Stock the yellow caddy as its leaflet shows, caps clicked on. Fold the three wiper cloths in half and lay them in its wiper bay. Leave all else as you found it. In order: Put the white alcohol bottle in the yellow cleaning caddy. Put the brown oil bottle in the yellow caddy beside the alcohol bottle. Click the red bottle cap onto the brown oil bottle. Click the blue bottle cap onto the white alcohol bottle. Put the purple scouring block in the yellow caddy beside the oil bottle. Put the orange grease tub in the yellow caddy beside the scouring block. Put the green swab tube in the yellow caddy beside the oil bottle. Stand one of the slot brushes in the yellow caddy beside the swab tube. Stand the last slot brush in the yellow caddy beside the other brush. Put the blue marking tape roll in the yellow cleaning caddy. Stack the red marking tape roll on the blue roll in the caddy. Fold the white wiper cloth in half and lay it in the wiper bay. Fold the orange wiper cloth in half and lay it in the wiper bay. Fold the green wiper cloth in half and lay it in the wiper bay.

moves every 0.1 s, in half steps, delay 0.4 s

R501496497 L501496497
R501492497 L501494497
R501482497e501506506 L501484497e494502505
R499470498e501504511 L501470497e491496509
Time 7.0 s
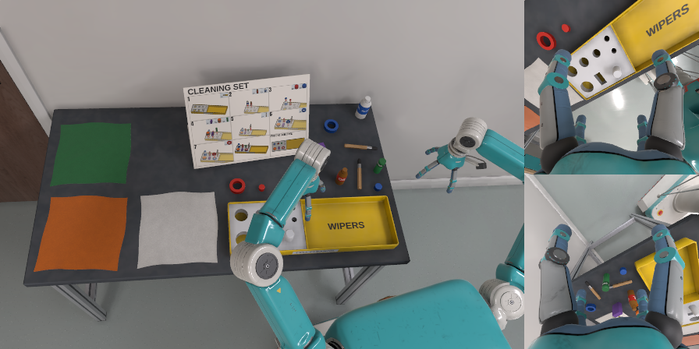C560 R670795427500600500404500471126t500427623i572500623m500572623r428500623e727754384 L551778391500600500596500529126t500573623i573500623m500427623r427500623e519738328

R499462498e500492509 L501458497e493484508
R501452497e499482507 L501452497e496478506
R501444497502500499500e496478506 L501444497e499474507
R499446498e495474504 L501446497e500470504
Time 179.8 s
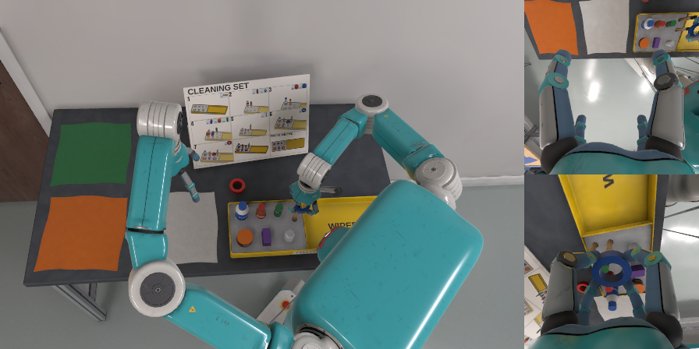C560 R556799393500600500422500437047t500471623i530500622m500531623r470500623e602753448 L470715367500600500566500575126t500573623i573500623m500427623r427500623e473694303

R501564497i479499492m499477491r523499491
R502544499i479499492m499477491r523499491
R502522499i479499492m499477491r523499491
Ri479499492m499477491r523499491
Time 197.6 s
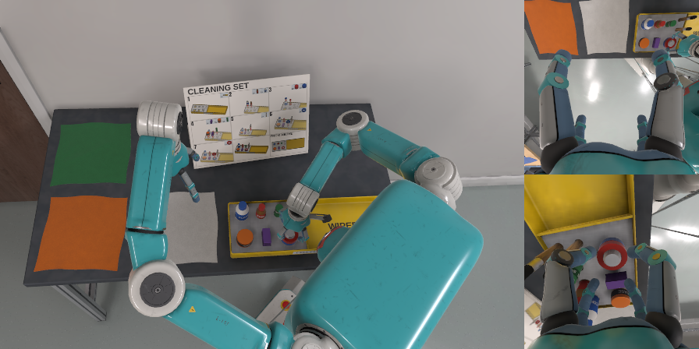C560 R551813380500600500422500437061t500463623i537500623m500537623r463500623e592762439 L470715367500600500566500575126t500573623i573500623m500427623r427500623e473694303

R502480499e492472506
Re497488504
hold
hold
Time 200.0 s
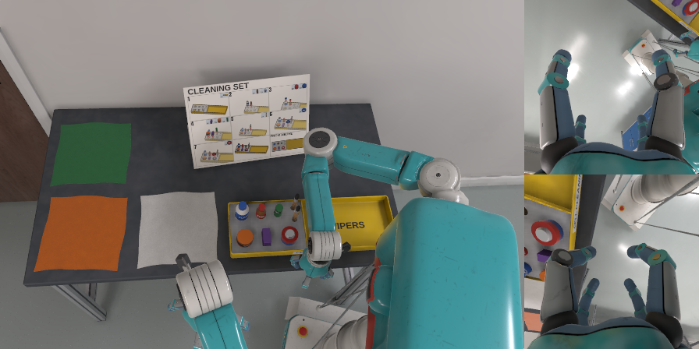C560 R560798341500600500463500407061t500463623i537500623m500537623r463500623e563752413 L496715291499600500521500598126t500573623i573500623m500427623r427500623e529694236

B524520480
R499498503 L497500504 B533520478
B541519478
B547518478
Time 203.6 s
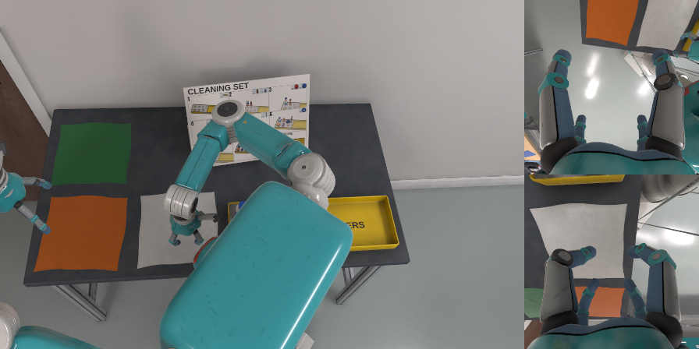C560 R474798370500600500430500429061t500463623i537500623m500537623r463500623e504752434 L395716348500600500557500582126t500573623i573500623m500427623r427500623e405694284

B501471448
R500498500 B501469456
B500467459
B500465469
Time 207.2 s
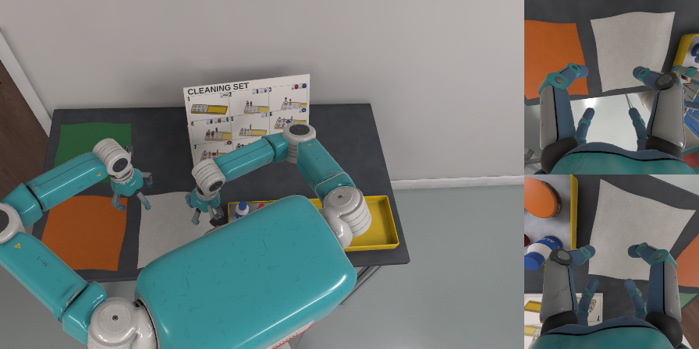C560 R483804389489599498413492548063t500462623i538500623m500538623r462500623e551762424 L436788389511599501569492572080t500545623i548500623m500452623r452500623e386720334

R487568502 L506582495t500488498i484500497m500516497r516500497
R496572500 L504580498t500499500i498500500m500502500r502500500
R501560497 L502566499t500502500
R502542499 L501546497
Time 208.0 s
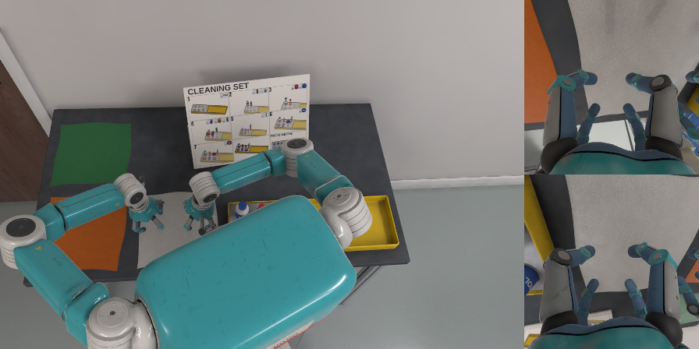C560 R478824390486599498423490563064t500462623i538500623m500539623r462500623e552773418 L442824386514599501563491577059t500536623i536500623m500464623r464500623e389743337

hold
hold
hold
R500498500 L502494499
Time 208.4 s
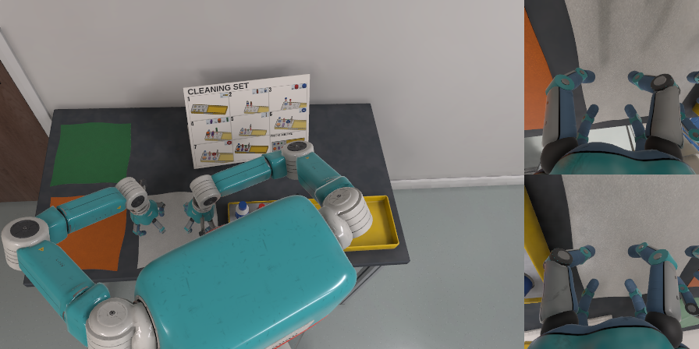C560 R478827390486599499423490563064t500462623i538500623m500539623r462500623e552774418 L442827386514599501563490577063t500538623i539500623m500462623r461500623e390745337

hold
hold
hold
R502502499 L501502497
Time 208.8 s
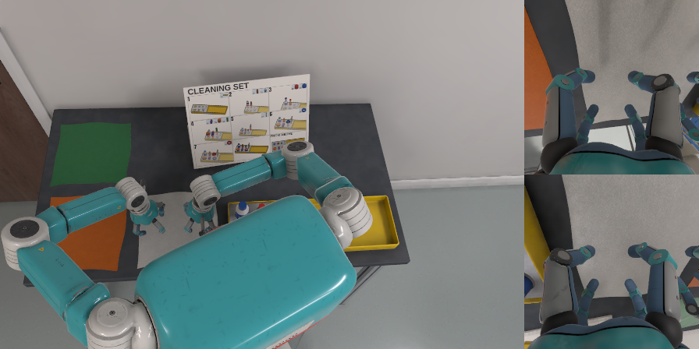C560 R478827390486599499423490563064t500462623i538500623m500539623r462500623e552774418 L442827386514599501563490577064t500538623i539500623m500461623r461500623e390745337

R504508498 L502508499
R504514500 L504514500
R504518500 L506518499
R506520499 L506522499
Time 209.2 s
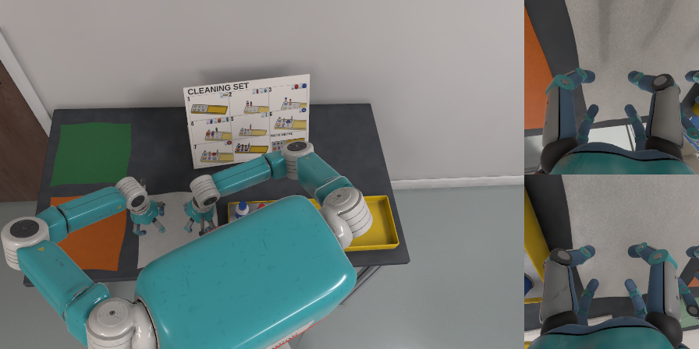C560 R478827390486599499423490563064t500462623i538500623m500539623r462500623e552774418 L442827386514599501563490577064t500538623i539500623m500461623r461500623e390744337

R506520499 L506522499
R504520500 L504522500
R502518499 L503520501
R499514498 L502516499
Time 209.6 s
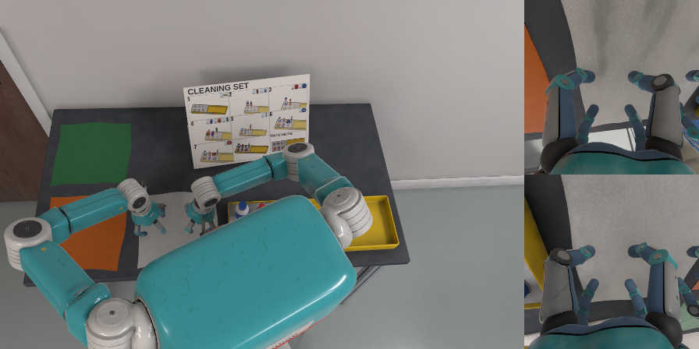C560 R479831390487599499423490563064t500462623i538500623m500539623r462500623e553775417 L442830386514599501563490577064t500538623i539500623m500461623r461500623e391746338

R499510498 L499510498
L499504498
R502500499 L501502497
hold
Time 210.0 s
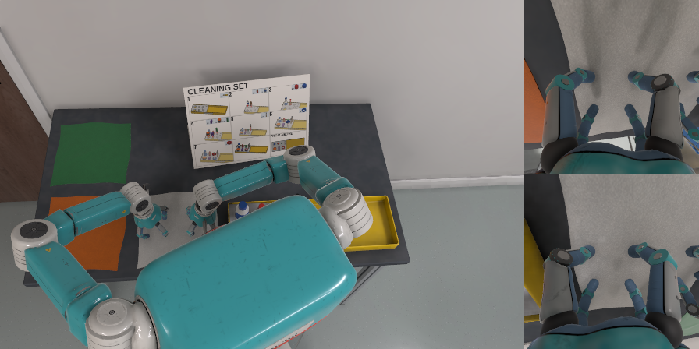C560 R480836390487599499423490563064t500462623i538500623m500539623r462500623e554777416 L443835387514599501563490577064t500538623i539500623m500461623r461500623e393750338

Rr499500500
hold
hold
Rt500499500
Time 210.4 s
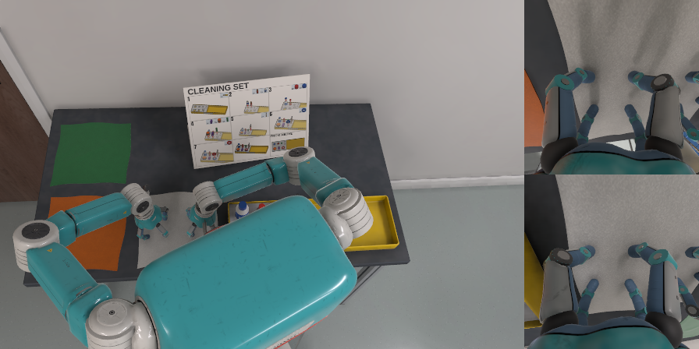C560 R480837390486599499423490563064t500462623i538500623m500539623r462500623e554778415 L443837387513599501563490577064t500538623i538500623m500461623r461500623e393751338

L499500498
hold
Rr498500501
Li501500501
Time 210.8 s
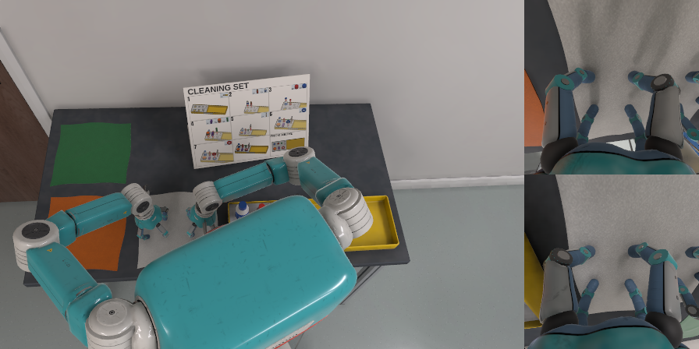C560 R480837390486599499423490563064t500462623i538500623m500539623r462500623e554778415 L443837387513599501563490577064t500538623i538500623m500461623r461500623e393751338

Ri499500500r499500500 Li500500501r501500500
R502500499t500506499i490500498m500491498r509500498 Lt500495499i493500499m500507499r507500499
Rt500514497i480500495m500480495r520500495 L498500496t500497500i497500500m500503500r503500500
R504500498t500525492i467500487m500467487r533500487 L496502497t500493499i490500498m500510498r510500498
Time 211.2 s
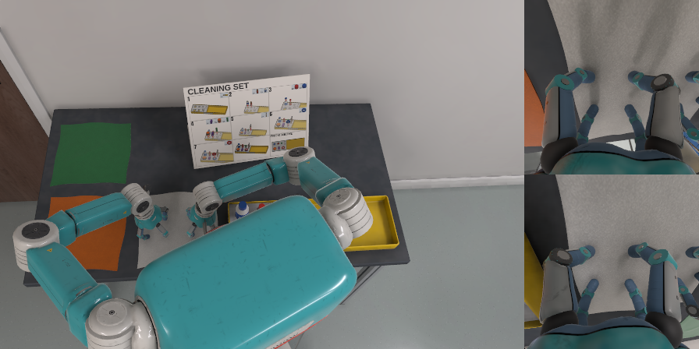C560 R480837390487599499423490563064t500462623i538500623m500539623r462500623e554778415 L443837387513599501563490577064t500538623i538500623m500461623r461500623e393751338

Rt500528488i466500482m500465482r535500482 Lt500485496i478500493m500521493r521500493
R504498498t500492503i513500505m500512505r487500505 L497500495t500498500i497500500m500503500r503500500
R504498500t500484508i523500511m500522511r478500511 L496498497t500493499i490500498m500510498r510500498
R504498500t500483507 Lt500505503i507500504m500492504r492500504
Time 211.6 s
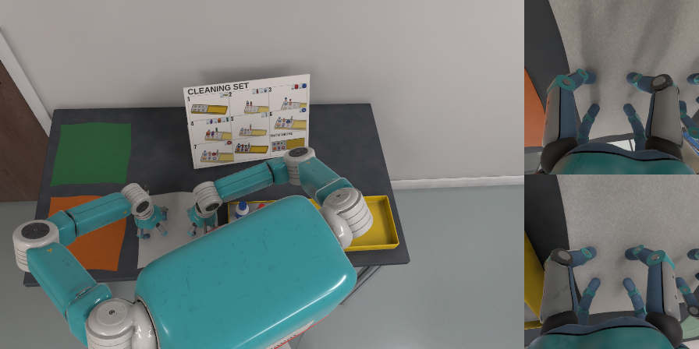C560 R480837390487599499423491563050t500467622i529500621m500531621r470500621e554778415 L443837387513599502563490577057t500535623i536500623m500465623r465500623e393751338

R504498500t500496502i508500503m500507503r492500503 L497498499t500501501i503500502m500496502r495500502
Lt500502501m500495502
R506500499t500501501i498500500m500498500r500500501 L497498499t500498500i502500501m500499501r500500501
Rt500506498i488500496m500489496r510500497 L496498500t500496499i495500499m500505499r507500498
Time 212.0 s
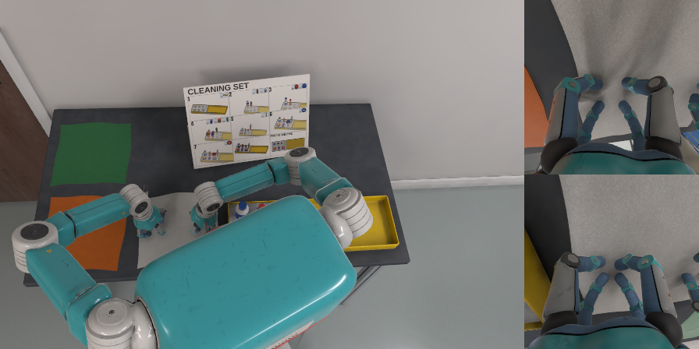C560 R481838390487599499423490563033t500475621i521500621m500521620r479500620e555778415 L442837386514599501563490577039t500527621i525500621m500475621r476500621e393751338

R506500499t500514494i477500490m500477490r521500491 L495500498t500498500i499500501m500501501r502500500
Rt500522489i468500482m500468482r531500482 Lt500495498i494500498m500507498r508500497e498492501
R502498499t500521489i472500482m500471482r529500482 L499498498t500485494i480500491m500520491r521500491
R502498499t500512495i485500492m500485492r516500492 L497498499t500474486i466500478m500534478r535500478
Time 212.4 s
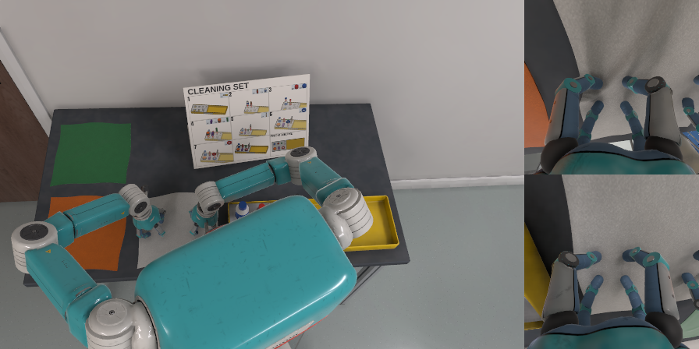C560 R481837390486599499423490563042t500473623i529500623m500528623r473500623e556778416 L442837386514599501563490577041t500528623i525500622m500474622r472500623e392751337

R504498498t500488509i515500510m500514510r485500510 L497498499t500473482i465500471m500536471r536500471
R504498498m500514509r484500509 L497498499t500482489i475500481m500525481r523500482
R504498500i512500507m500511506r488500507 Lt500490495i476500485m500521486r518500488
R504498500t500497502m500504502 L497498499i477500485m500520486
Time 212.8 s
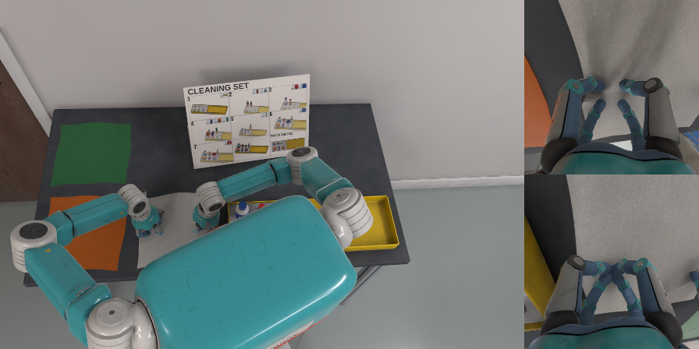C560 R482838391487599499423490563002t500492615i505500613m500507614r495500613e556778416 L441837386514599501563490577025t500520620i517500620m500482620r482500620e392750338

Lt500488493i475500482m500523483r520500485
R506500499t500506498i490500496m500490496r509500496 L497498499i475500482m500522483r519500485
Rt500513493i479500489m500479489r519500489 L497498499t500485490i472500478m500526479r523500481
R506500499t500521487i469500479m500469479r529500479 L496498497t500484489i471500477m500526478r523500480
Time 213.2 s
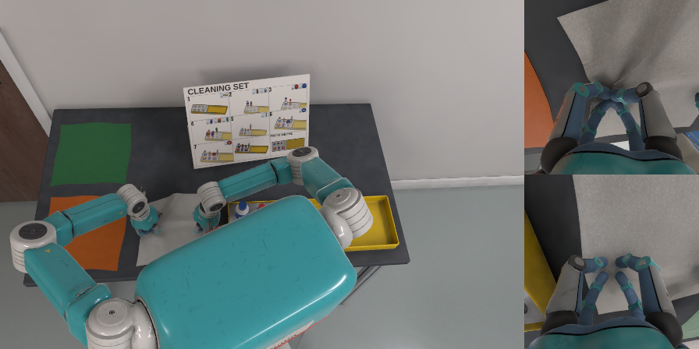C560 R483838391486599499423490563021t500483622i518500622m500518623r483500622e557778416 L440838386514599501563490577000t500507615i509500616m500493616r495500615e392750337

Rt500523483i469500473m500469473r530500474 Lt500483487i469500474m500528475r525500477
R504498498t500520484i472500474m500471473r527500475 L497498499t500481485i467500470m500530471r527500474
Rt500495506i506500507m500505506r493500507 L497498499t500480484i466500469m500531470r528500473
R504498500r494500507 L497498499
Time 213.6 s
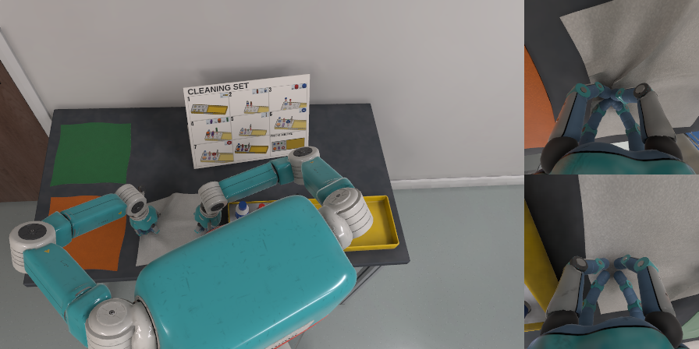C560 R483838391487599499423490563007t500489620i510500619m500510619r491500619e558778416 L439838386514599501563490577000t500506617i509500618m500493617r496500616e392750337

Rt500496503i506500504m500504503r495500504 L497498499t500480483i466500468m500531469r528500472
Rt500507496i488500493m500487493r512500494 Lm500532469r529500472
R504500498t500520486i470500476m500470476r529500477 L501496497t500479483
Rt500528476i462500460m500462461r537500461 Lr529500471
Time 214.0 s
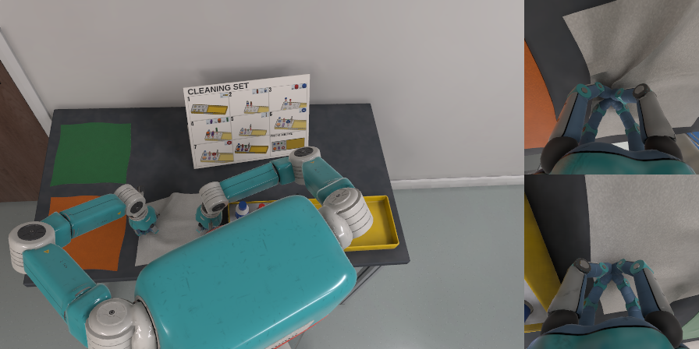C560 R484838391486599499423490563001t500493619i506500618m500507619r494500618e558778416 L439838386514599501563490577000t500506617i509500618m500493618r496500616e391750337

Rm500464461 Li466500467m500532468
Rt500497503i502500503m500502503r497500503
Rt500499503i501500503m500500503r499500503 L500498500t500479482
Ri500500503r500500503
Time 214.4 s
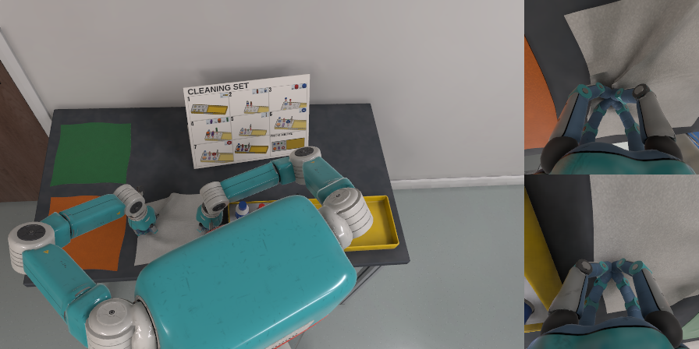C560 R485838391487599499423490563000t500494620i506500620m500506620r494500620e559778416 L438838386514599501563490577000t500506618i508500619m500494618r496500617e391750337

Rt500503501i496500500m500495500r503500501
Rt500504500i493500501m500493501r505500501
Rt500505500i492500501m500492501r507500502
Rt500507499i491500499m500490499r508500500
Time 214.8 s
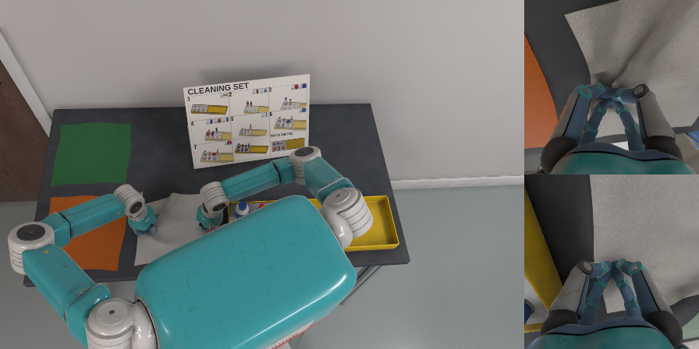C560 R484838391486599499423490563002t500493622i508500623m500508623r493500622e559778416 L438838386514599501563490577000t500506618i508500619m500494618r496500617e391750337

R502506499t500509498
Rt500518489i472500485m500471484r526500486
Rt500531476i454500463m500453462r544500464
Rt500538464i446500440m500445439r552500442
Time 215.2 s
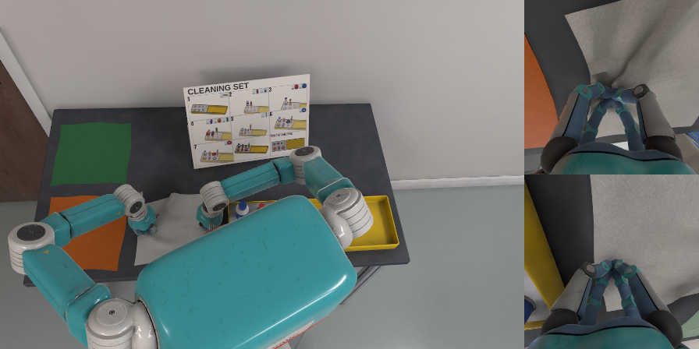C560 R485837391486599499423490563002t500492625i507500627m500508627r494500626e559778416 L438838386514599501563490577000t500506618i508500619m500494618r496500617e391750337

Ri447500440r551500441
Rt500536465r551500441
hold
hold
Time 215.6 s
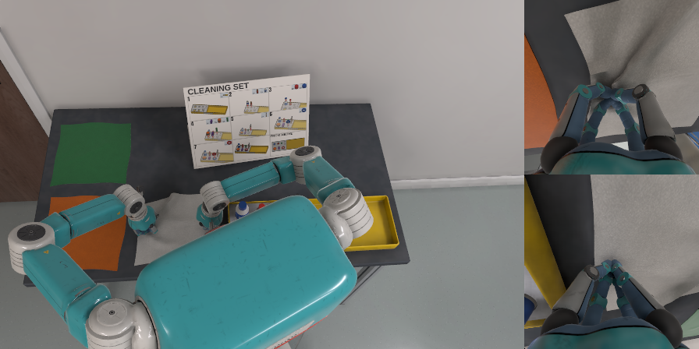C560 R485837391486599499423490563000t500494625i505500627m500507628r496500627e559778416 L438838386514599501563490577000t500506618i508500619m500494618r496500617e391750337

hold
R500498500500500500500
hold
hold
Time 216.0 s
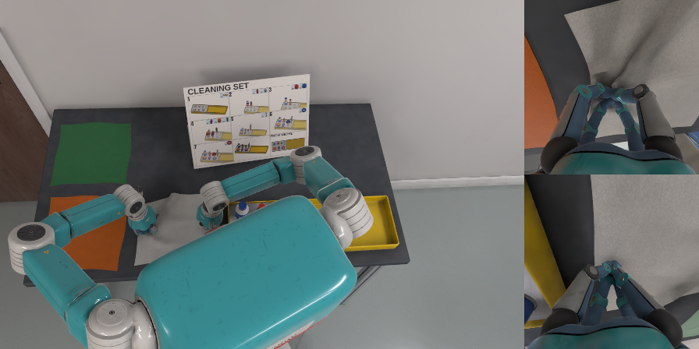C560 R485837391486599499423490563000t500495625i504500627m500506628r497500627e559778416 L438838386514599501563490577000t500506618i508500619m500494618r496500617e391750337

hold
hold
hold
hold
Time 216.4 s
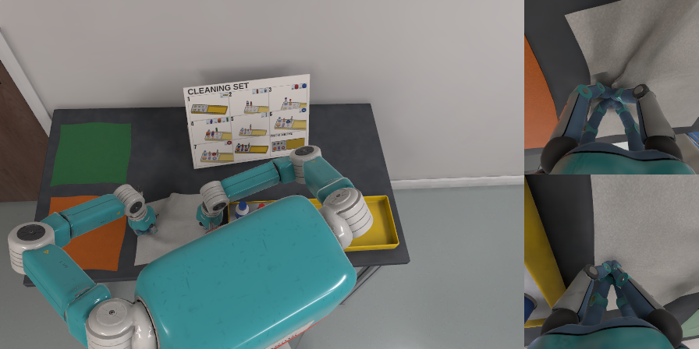C560 R485837391486599499423490563000t500495625i504500627m500506628r497500627e559778417 L438838386514599501563490577000t500506618i508500619m500494618r496500617e391750337

hold
hold
hold
hold
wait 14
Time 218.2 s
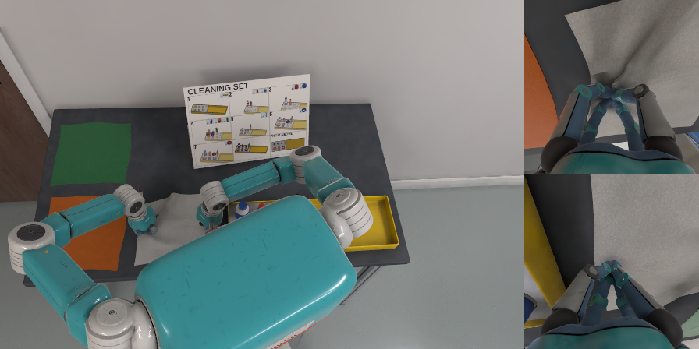C560 R485837391486599499423490563000t500495625i504500627m500506628r497500627e559778416 L438838386514599501563490577000t500506618i508500619m500494618r496500617e391750337

hold
hold
hold
hold
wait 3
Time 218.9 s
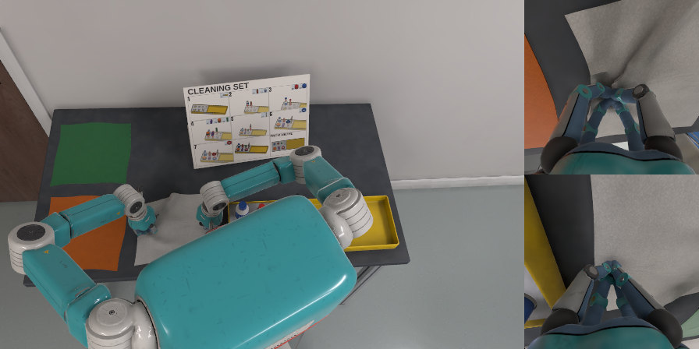C560 R485837391486599499423490563000t500495625i504500627m500506628r497500627e559778416 L438838386514599501563490577000t500506618i508500619m500494618r496500617e391750337

hold
hold
hold
hold
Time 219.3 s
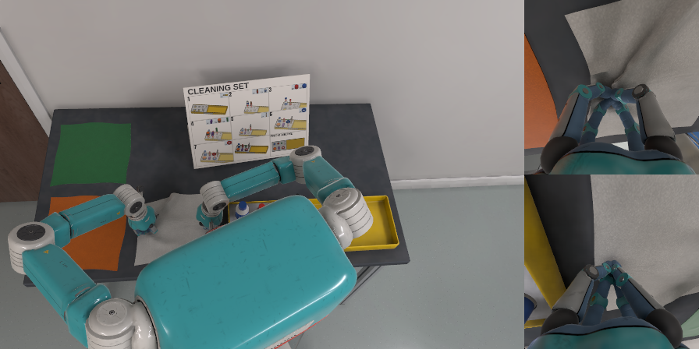C560 R485837391486599499423490563000t500495625i504500627m500506628r497500627e559778416 L438838386514599501563490577000t500506618i508500619m500494618r496500617e391750337

hold
hold
hold
hold
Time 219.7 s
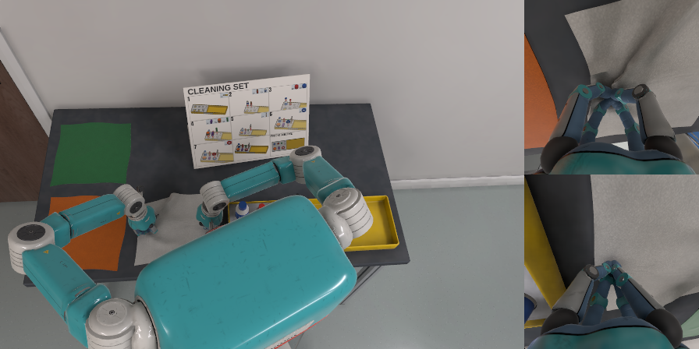C560 R485837391486599499423490563000t500495625i504500627m500506628r497500627e559778416 L438838386514599501563490577000t500506618i508500619m500494618r496500617e391750337

hold
hold
hold
hold
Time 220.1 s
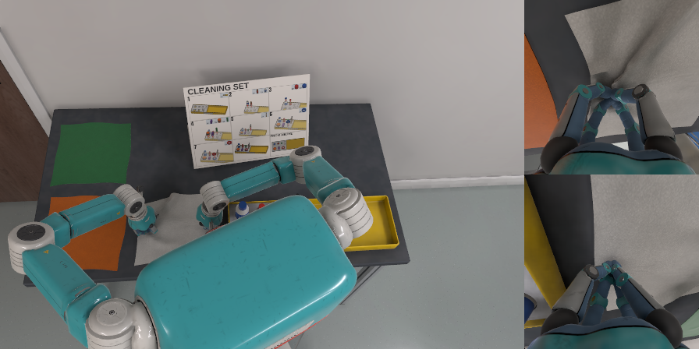C560 R485837391486599499423490563000t500495625i504500627m500506628r497500627e559778416 L438838386514599501563490577000t500506618i508500619m500494618r496500617e391750337

hold
hold
hold
hold
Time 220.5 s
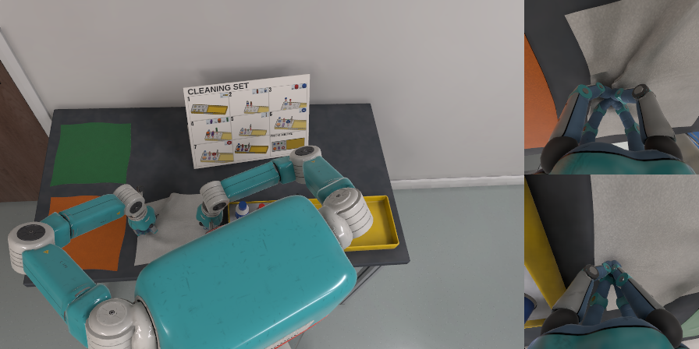C560 R485837391486599499423490563000t500495625i504500627m500506628r497500627e559778416 L438838386514599501563490577000t500506618i508500619m500494618r496500617e391750337

hold
hold
hold
hold
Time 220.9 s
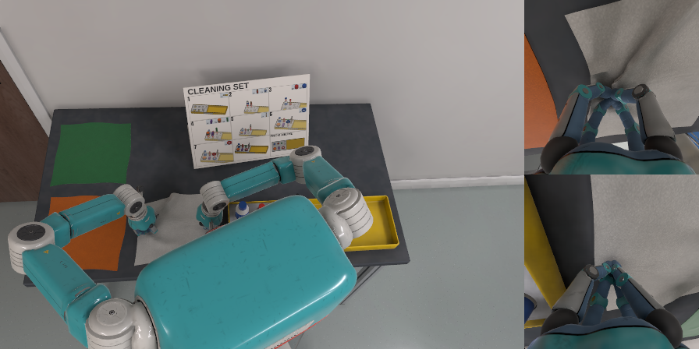C560 R485837391486599499423490563000t500495625i504500627m500506628r497500627e559778416 L438838386514599501563490577000t500506618i508500619m500494618r496500617e391750337

hold
hold
hold
hold
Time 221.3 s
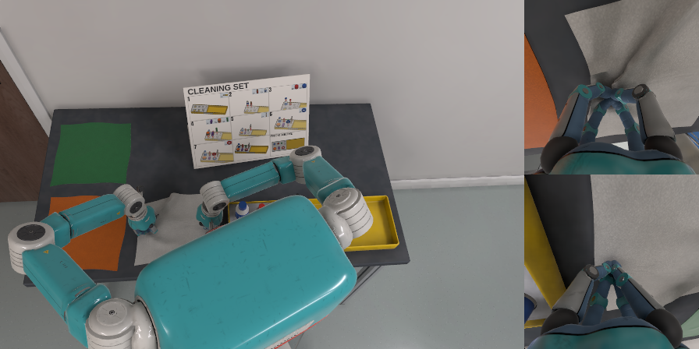C560 R485837391486599499423490563000t500495625i504500627m500506628r497500627e559778416 L438838386514599501563490577000t500506618i508500619m500494618r496500617e391750337

hold
hold
hold
hold
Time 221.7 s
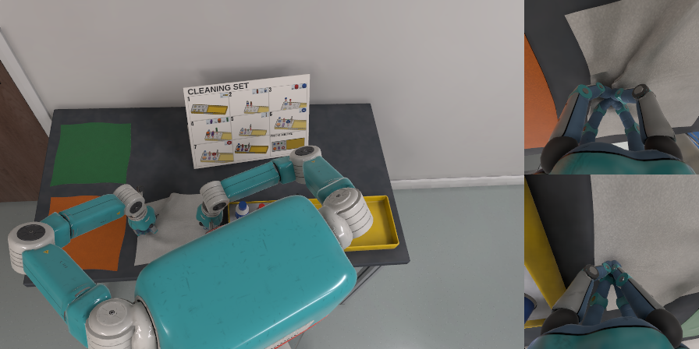C560 R485837391486599499423490563000t500495625i504500627m500506628r497500627e559778416 L438838386514599501563490577000t500506618i508500619m500494618r496500617e391750337

hold
hold
hold
hold
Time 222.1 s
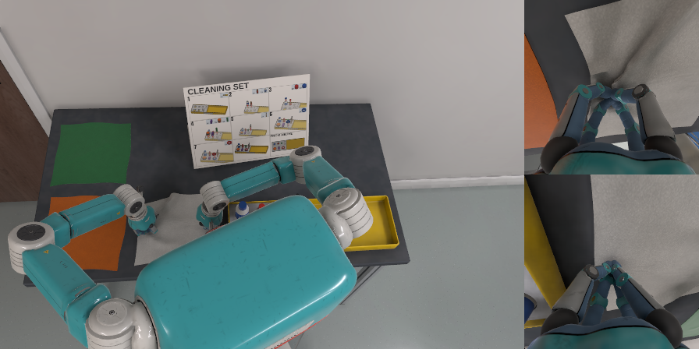C560 R485837391486599499423490563000t500495625i504500627m500506628r497500627e559778416 L438838386514599501563490577000t500506618i508500619m500494618r496500617e391750337

hold
hold
hold
hold
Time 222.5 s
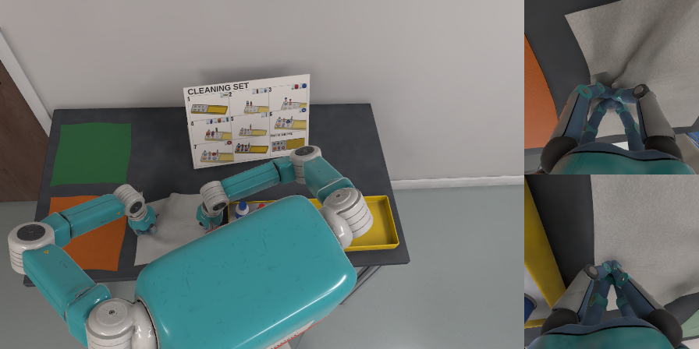C560 R485837391486599499423490563000t500495625i504500627m500506628r497500627e559778416 L438838386514599501563490577000t500506618i508500619m500494618r496500617e391750337

hold
hold
hold
hold
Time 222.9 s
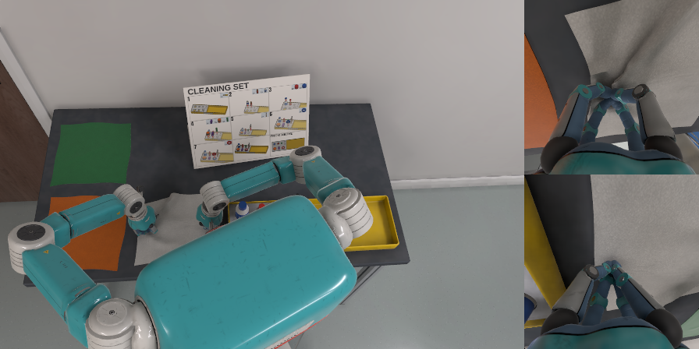C560 R485837391486599499423490563000t500495625i504500627m500506628r497500627e559778416 L438838386514599501563490577000t500506618i508500619m500494618r496500617e391750337

hold
hold
hold
hold
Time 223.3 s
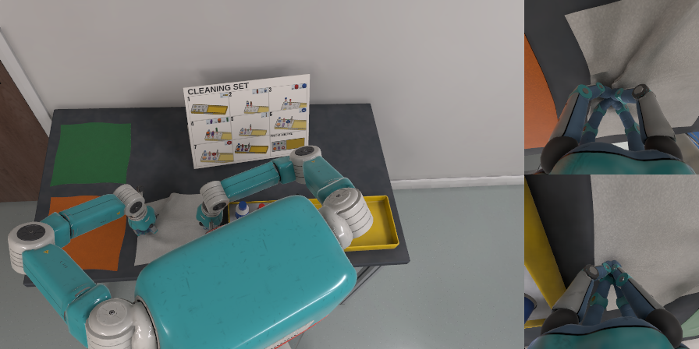C560 R485837391486599499423490563000t500495625i504500627m500506628r497500627e559778416 L438838386514599501563490577000t500506618i508500619m500494618r496500617e391750337

hold
hold
hold
hold
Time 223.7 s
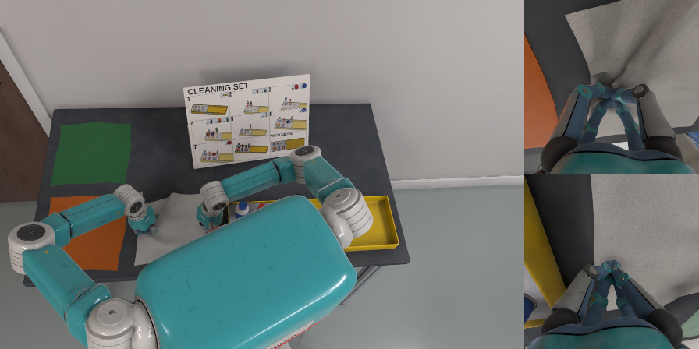C560 R485837391486599499423490563000t500495625i504500627m500506628r497500627e559778416 L438838386514599501563490577000t500506618i508500619m500494618r496500617e391750337

hold
hold
hold
hold
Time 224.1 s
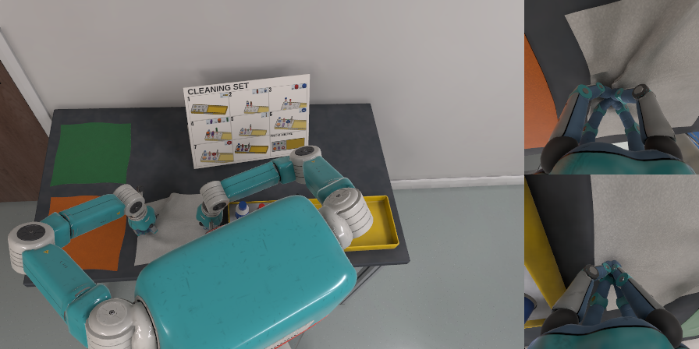C560 R485837391486599499423490563000t500495625i504500627m500506628r497500627e559778416 L438838386514599501563490577000t500506618i508500619m500494618r496500617e391750337

hold
hold
hold
hold
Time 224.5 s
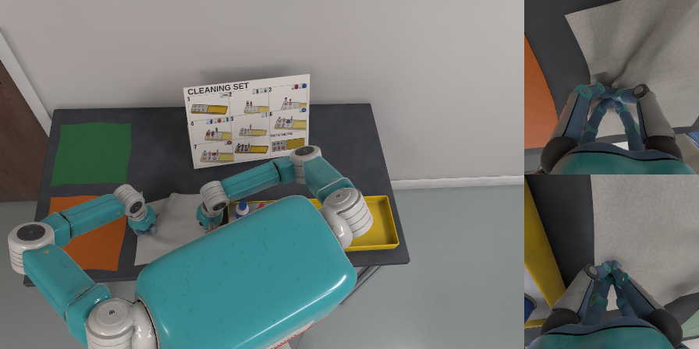C560 R485837391486599499423490563000t500495625i504500627m500506628r497500627e559778416 L438838386514599501563490577000t500506618i508500619m500494618r496500617e391750337

hold
hold
hold
hold
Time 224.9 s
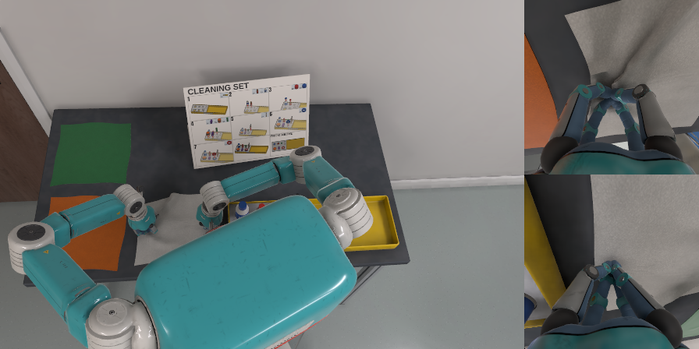C560 R485837391486599499423490563000t500495625i504500627m500506628r497500627e559778416 L438838386514599501563490577000t500506618i508500619m500494618r496500617e391750337

hold
hold
hold
hold
